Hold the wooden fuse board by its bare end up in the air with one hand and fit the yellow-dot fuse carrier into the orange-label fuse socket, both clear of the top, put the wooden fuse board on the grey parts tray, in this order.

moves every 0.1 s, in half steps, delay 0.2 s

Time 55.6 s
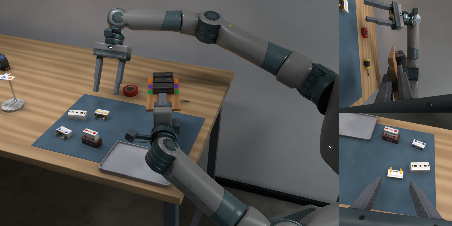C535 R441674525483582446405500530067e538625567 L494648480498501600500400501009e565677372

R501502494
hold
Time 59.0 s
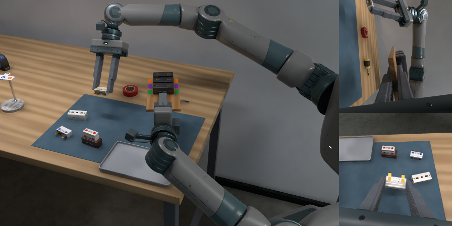C535 R442662514485580442413517547049e537618561 L494648480498501600500400501009e565677373

R540388495477562442500
R540388495479562442500
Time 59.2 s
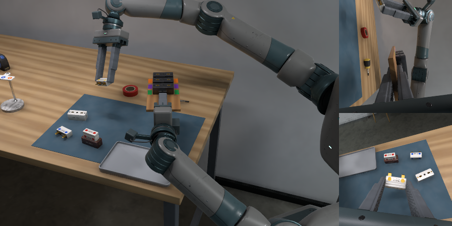C535 R444652514486579440426532559049e538614560 L494648480498501600500400501009e565677373

R541388493478562440500
R543392493480560438500e497478474
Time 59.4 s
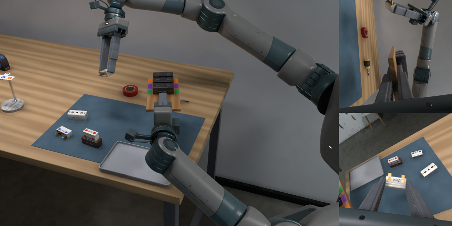C535 R447644514488577437443547568049e539611560 L494648480498501600500400501009e565677373

R546396494480560438500e497482480
R550412494480558436500e503486492
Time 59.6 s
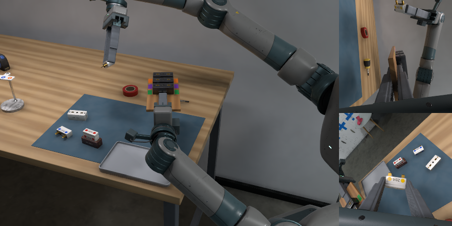C535 R450635513489575435464558573049e540607558 L494648480498501600500400501009e565677373

R556430493482558436500e516486514
R564452494482558434500e528498543
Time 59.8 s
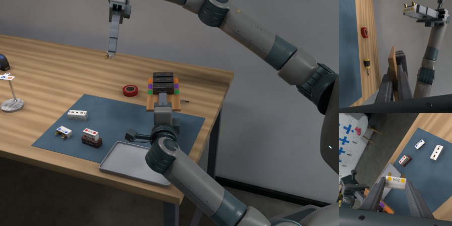C535 R453627513491573432488567574049e541605557 L494648480498501600500400501009e565677373

R574472495482556434500e541510565
R578490494482556434500e548518579
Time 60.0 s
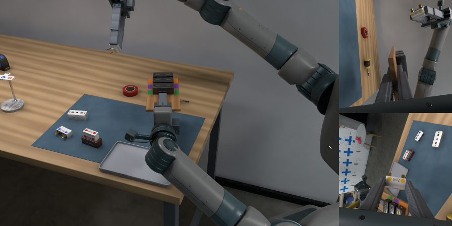C535 R457621512492571430512570570049e542604558 L494648480499501600500400501009e565677373

R582500494483554432500
R586504493483552432500
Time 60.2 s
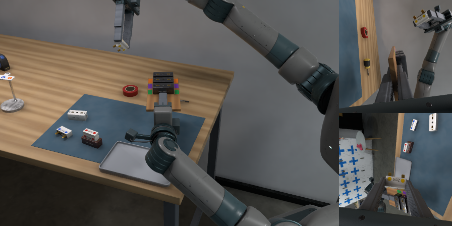C535 R463619512494569428536569563049e546604564 L494648480499501600500400501009e565677373

R586506493485552429500
R586508493485550429500
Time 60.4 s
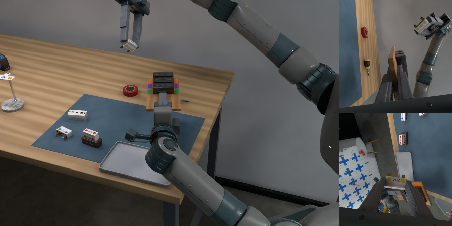C535 R469620512495566425558563552049e551605571 L494648480499501600500400501009e565677373

R586508493485550427500
R584510491487548429500
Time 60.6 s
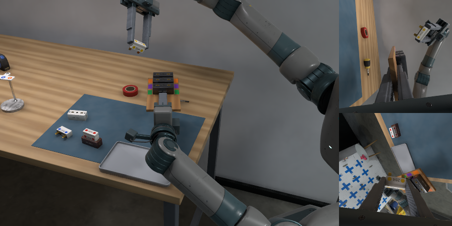C535 R476620511497564423576552540049e556607577 L494648480498501600500400501009e565677373

R579512488488544433500
R568518481491536441500
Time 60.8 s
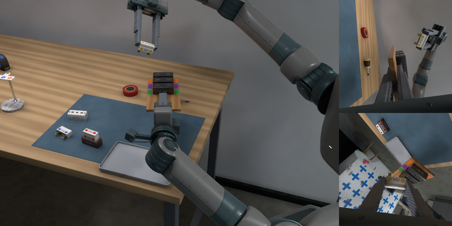C535 R483621511498561421589537526049e560609583 L494648480498501600500400501009e565677373

R555524475492528453500
R538530469494520467500 L502496498
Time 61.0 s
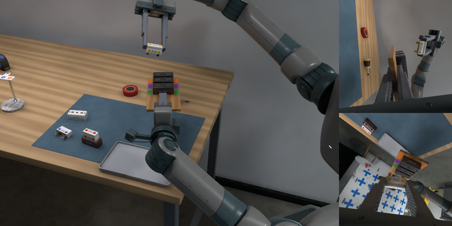C535 R489622510499559419597520514049e565612588 L494648480499501600500400501009e565677373

R526532465497512480500
R514528468
